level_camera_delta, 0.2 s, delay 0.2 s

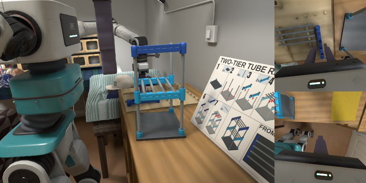R -54 64 338, 0 100 -1, 6 -1 -100, 0. L 10 330 962, 0 100 0, 17 0 -99, 34. Base. Camera 406, -2 32 95, 100 6 0

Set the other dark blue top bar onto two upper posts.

R500501500500500500501 L500503499500500500500 B500500500
